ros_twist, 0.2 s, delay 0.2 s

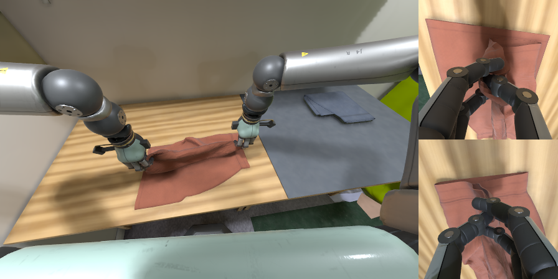R 475 -156 103, 8 1 -100, -99 -6 -8, 0, tips 0 -2 143, 23 -11 141, 0 14 149, -23 -5 142. L 384 216 127, 7 1 -100, 99 7 8, 0, tips 0 1 143, 23 11 141, 0 -13 150, -23 10 141. Base. Head -3 52. Camera 129 -4 574, 61 -3 -79, -5 -100 0

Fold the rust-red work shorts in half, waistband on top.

right_twist: {linear: {x: 0.068, y: 0.000, z: 0.068}, angular: {x: 0.03, y: -0.15, z: 0.00}}
right_gripper: {position: 0.000}
right_thumb: {thumb_x: 0.000, thumb_y: 0.000, thumb_z: 0.000}
right_index: {index_x: 0.000, index_y: 0.000, index_z: 0.000}
right_middle: {middle_x: 0.000, middle_y: 0.000, middle_z: 0.000}
right_ring: {ring_x: 0.000, ring_y: 0.000, ring_z: 0.000}
left_twist: {linear: {x: 0.109, y: 0.014, z: 0.109}, angular: {x: 0.03, y: -0.26, z: 0.00}}
left_gripper: {position: 0.000}
left_thumb: {thumb_x: 0.000, thumb_y: 0.000, thumb_z: 0.000}
left_index: {index_x: 0.000, index_y: 0.000, index_z: 0.000}
left_middle: {middle_x: 0.000, middle_y: 0.000, middle_z: 0.000}
left_ring: {ring_x: 0.000, ring_y: 0.000, ring_z: 0.000}
cmd_vel: {linear: {x: 0.000, y: 0.000}, angular: {z: 0.00}}
head: {pan: 0.00, tilt: 0.00}
